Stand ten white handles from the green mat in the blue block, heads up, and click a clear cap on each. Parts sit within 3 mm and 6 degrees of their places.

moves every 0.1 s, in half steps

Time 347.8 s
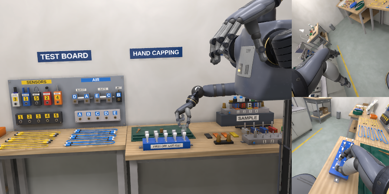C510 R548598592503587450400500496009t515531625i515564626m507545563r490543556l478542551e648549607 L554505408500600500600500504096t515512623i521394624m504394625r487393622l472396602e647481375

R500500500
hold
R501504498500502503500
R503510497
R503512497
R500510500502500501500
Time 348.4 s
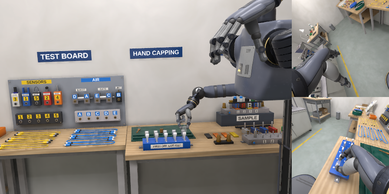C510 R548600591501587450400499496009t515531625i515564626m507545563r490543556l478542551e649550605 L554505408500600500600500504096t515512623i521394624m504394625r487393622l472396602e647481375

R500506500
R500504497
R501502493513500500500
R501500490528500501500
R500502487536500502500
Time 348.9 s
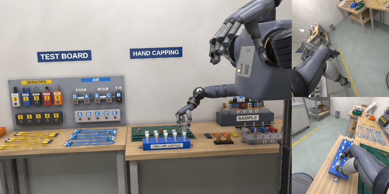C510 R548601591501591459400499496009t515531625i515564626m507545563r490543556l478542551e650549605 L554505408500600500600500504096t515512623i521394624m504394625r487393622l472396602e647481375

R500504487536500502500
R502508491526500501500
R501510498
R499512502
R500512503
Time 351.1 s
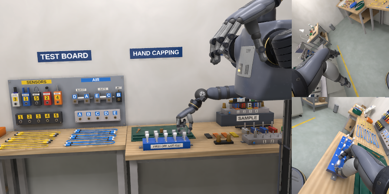C510 R548606590500597476400499496017t515524625i515570626m506543572r490540563l478539557e651551602 L554505408500600500600500504096t515512623i521394624m504394625r487393622l472396602e647481375

Rm500501502
Rr500500502l501500502
hold
Rt500502500i499498500r500500501
R500484500t501504499i500496499
R500460500t501508498i501492498m500500498r500500499l500500499
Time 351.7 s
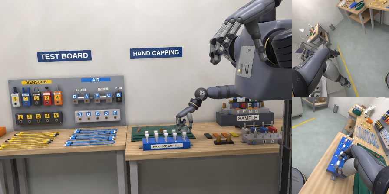C510 R548604590500597476400499496014t515526624i515567625m506544574r490540566l479540559e651550602 L554505408500600500600500504096t515512623i521394624m504394625r487393622l472396602e647481375

R502458510t500502499i500497499m500500501r500500501l500499500
R503478524503500500500t500504499i500495499m500500499r500500499l500500499
R506494539504500501500t500505499i500495499m500500497r500500497l500500497
R508500555506500500500i501494499r500500497l501500497
R511504570508500499500t500497501i500504501m500500502r500500502l500500502e504486511
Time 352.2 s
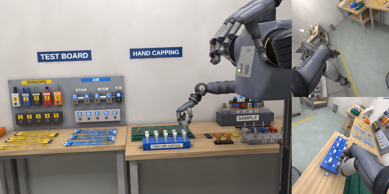C510 R550599600500598480400499496002t516534622i516559624m506544570r490540563l479539556e653546606 L554505408500600500600500504096t515512623i521394624m504394625r487393622l472396602e647481375

R510510580507500501500i499506502m500500502r500500502l500500502e500508494
R514514588507500501500m500500502r500500502l500500502e497508495
R514516594507500501500m500500501r500500501l500500501e492496509
R513516601508500499500e489490519
R515516605508500499500
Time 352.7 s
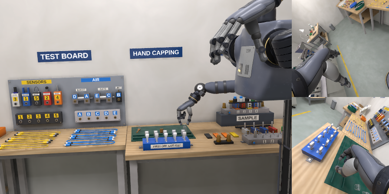C510 R553603625500599486400499496011t515528624i515566626m506543574r490540566l478539559e651545607 L554505407500600500600500504096t515512623i521394624m504394625r487393622l472396602e647481375

R515516608508500499500
R515516608508500499500
R515516605508500499500
R515516602507500501500
R514518597507500501500
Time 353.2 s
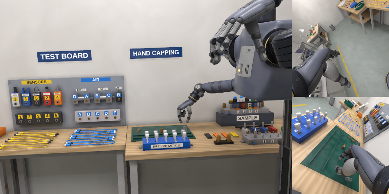C510 R557608653499600492400499496011t515528624i515566626m506543574r490540566l478539560e644545613 L554505408500600500600500504096t515512623i521394624m504394625r487393622l472396602e647481375

R513518590508500499500
R512518581508502499500
R511516570508502499500
R509516557508500499500
R506516545
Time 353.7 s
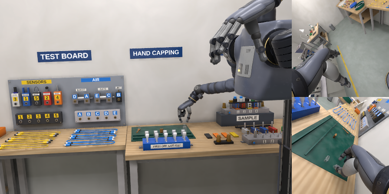C510 R560612672499600499400499496011t515528624i515566626m506543574r490540566l478539560e635546618 L554505408500600500600500504096t515512623i521394624m504394625r487393622l472396602e647481375

R505512528503500500500
R504506511503500500500
R502502501
hold
hold
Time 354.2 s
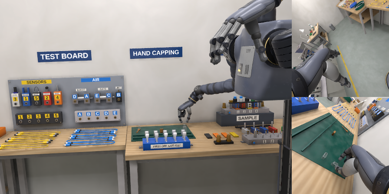C510 R561614675499600500400499496011t515528624i515566626m506543574r490540566l478539560e632546619 L554505408500600500600500504096t515512623i521394624m504394625r487393622l472396602e647481375

R500508500
R498520499498500499500
R498526499
R498524499
R501520498
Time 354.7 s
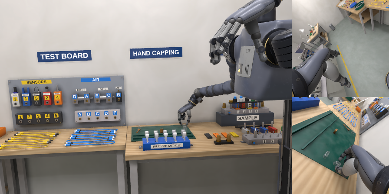C510 R561619674500600500400500496011t515528624i515566626m506543574r490540566l478539560e630548619 L554505408500600500600500504096t515512623i521394624m504394625r487393622l472396602e647481375

R500514500
R502508501
hold
hold
Ri500498500
Rt500504501i501494500
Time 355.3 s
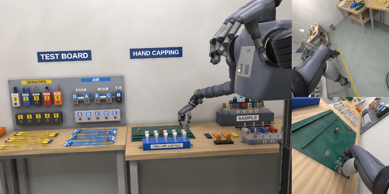C510 R561620675500600500400500496011t515528624i515565626m506543574r490540566l478539560e629549619 L554505408500600500600500504096t515512623i521394624m504394625r487393622l472396602e647481375

hold
Rt500504500i501493499
Rt499506500i500494500
Rt500506500i500495500
Rt500501500i500498500
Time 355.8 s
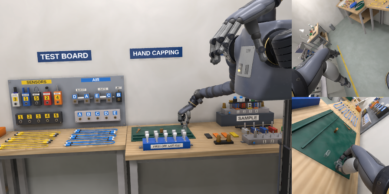C510 R561620675500600500400500496002t515534625i516558626m506543574r490540566l478539560e629549619 L554505408500600500600500504096t515512623i521394624m504394625r487393622l472396602e647481375

Rt501504498i501495498r500500499l501500499
Rt501508497i501491496m500500497r500500497l501500497
R500490500t501509497
R500474500t501510497i502491497m500500497r500500497
R498468490501492498500m500500497r500500497l501500498e516480509
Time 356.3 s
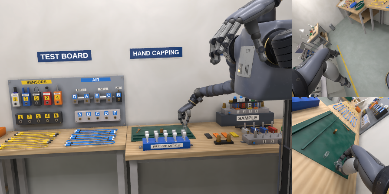C510 R561617674500600500400500495001t515534624i516556625m506544571r490540563l479539557e631548619 L554505408500600500600500504096t515512623i521394624m504394625r487393622l472396602e647481375

R494472476504478495500m500500497r500500497l501501498
R489476461505466494500i501491497m500500497r500500497l501501498
R484476452505462494500m500500497r500500497l500500498
R481476439504462495500
R479478426504460495500m500500497r500501497l500500498
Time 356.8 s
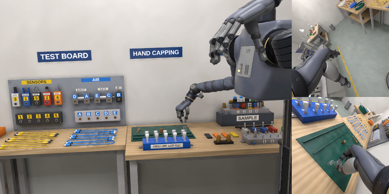C510 R557610662504600505407506465001t515534624i516557625m507544567r491540559l479540553e634543621 L554505408500600500600500504096t515512623i521394624m504394625r487393622l472396602e647481375

R477480417505460494500
R475480413507462495500m500500497l500501498
R472480407504462495500e505482510
R470480403504462495500m500501498r499501499l500501499
R470480400504462495500
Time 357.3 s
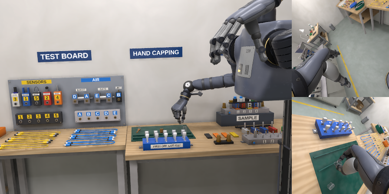C510 R550605638506599513425513435001t515534624i516557625m507544563r490541557l479541551e635539623 L554505408500600500600500504096t515512623i521394624m504394625r487393622l472396602e647481375

R472480397504462495500
R471478399505460494500r500502499l500501500
R471480399505460494500
R471480401504462495500
R471480404504462495500e440474530
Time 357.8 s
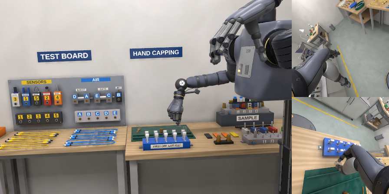C510 R542600611505598520454520414001t515534624i516557625m507545563r490543556l478542551e627536628 L554505408500600500600500504096t515512623i521394624m504394625r487393622l472396602e647481375

R473482411504462495500
R475484418504462495500
R479490426502462494500
R482496435504462493500
R485500447504462495500
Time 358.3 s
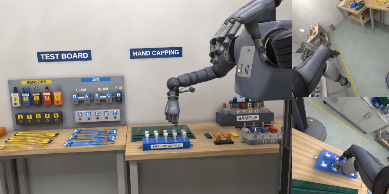C510 R537597592502596526488526404001t515534624i516557625m507545563r490543556l478542551e607529635 L554505408500600500600500504096t515512623i521394624m504394625r487393622l472396602e647481375

R488502458504464495500
R494508474503474497500
R496514489501488498500
R500512497
hold
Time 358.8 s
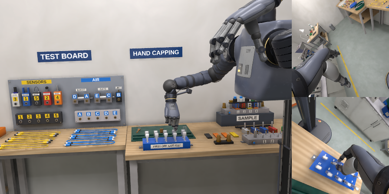C510 R535599587500596528503528404001t515534624i516557625m507545563r490543556l478542551e600535632 L554505408500600500600500504096t515512623i521394624m504394625r487393622l472396602e647481375

hold
hold
R500502500496502502500
R502506501493506502500
R502508501493506502500
R500510500
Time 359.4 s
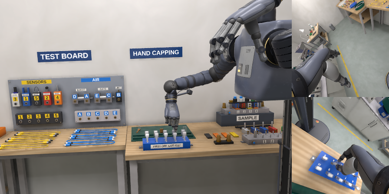C510 R535600587500597525500525403001t515534624i516557625m507545563r490543556l478542551e601534632 L554505408500600500600500504096t515512623i521394624m504394625r487393622l472396602e647481375

R500508500
R500504503
R500502506490500499500
R501502508474500499500
R501504511464500498500
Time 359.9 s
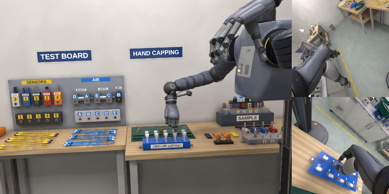C510 R535602588500599516500516401001t515534624i516557625m507545563r490543556l478542551e603534632 L554505407500600500600500504096t515512623i521394624m504394625r487393622l472396602e647481375

R500508513462500499500
R498510509472500499500
R500510503
R500510500
R500512500
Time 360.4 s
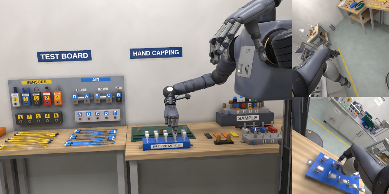C510 R535604589500600496500496400001t515534624i516557625m507545563r490543556l478542551e606538631 L554505408500600500600500504096t515512623i521394624m504394625r487393622l472396602e647481375

R500512500
R502512501
R502512501
hold
hold
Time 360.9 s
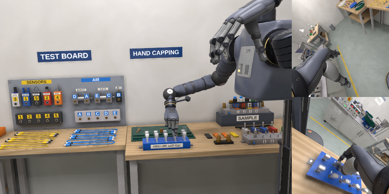C510 R535607589500600496500496400001t515534624i516557625m507545563r490543556l478542551e605540630 L554505408500600500600500504096t515512623i521394624m504394625r487393622l472396602e647481375

R500500500
hold
Rt501507499i501493498
Rt500503499i500497499
Rt500499500i500501500
Rt500498500i500502500
Rt500497500i500503500
Rt500496500i499504500
Rt500496500i499506500m500500502r500499502l500500502
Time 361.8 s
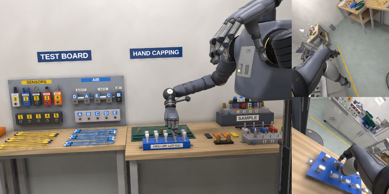C510 R535607589500600497500497400006t515531624i516560626m507545563r490543556l478542551e605539630 L554505408500600500600500504096t515512623i521394624m504394625r487393622l472396602e647481375

Rt500498500m500499507r500498506l501498505
Rm500499505r500498504l500499503
Rm500497505r500497504l501498505
Rm500498504r500498504l500499504
hold
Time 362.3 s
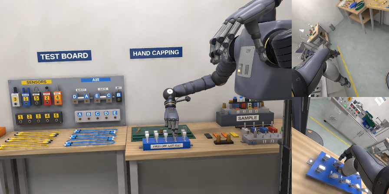C510 R535607589500600496500496400009t515529624i515565626m507542570r490539562l479540557e605540630 L554505408500600500600500504096t515512623i521394624m504394625r487393622l472396602e647481375

hold
Rm500501502r500501502l501500501
R500492500
R500470500
R502454504m499501501
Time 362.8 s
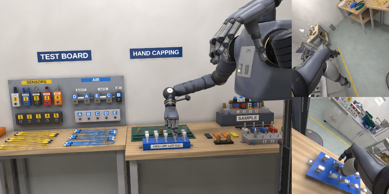C510 R535604589500600496500496400010t515529624i515565626m507542573r490540565l479539559e606538631 L554505408500600500600500504096t515512623i521394624m504394625r487393622l472396602e647481375

R507462516500498500500m499501501
R511482533
R517498551500498500500
R521506565500496500500
R524510576
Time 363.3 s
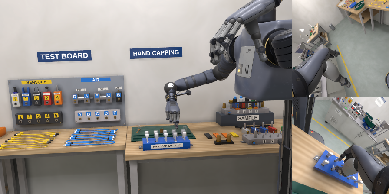C510 R539600599500600496502496400010t515529624i515565626m506543574r490540566l479539559e609532633 L554505408500600500600500504096t515512623i521394624m504394625r487393622l472396602e647481375

R528512584503498500500
R531516590503498500500
R531518595503496500500
R532520601501496498500
R533522602501496498500e495492503
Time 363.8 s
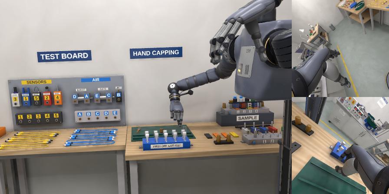C510 R547604624500600497505497400010t515529624i515565626m506543574r490540566l479539559e613530634 L554505408500600500600500504096t515512623i521394624m504394625r487393622l472396602e647481375

R532522601503496500500e489492504
R530520597e482498503
R530520591503496500500e472504502
R528520584
R524520576503496500500
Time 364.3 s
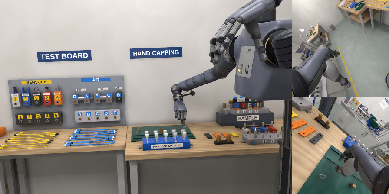C510 R555609649499600498507498400010t515529624i515565626m506543574r490540566l479539559e608530634 L554505408500600500600500504096t515512623i521394624m504394625r487393622l472396602e647481375

R521522565
R514520551503498500500
R510518535
R506510518501498498500
hold
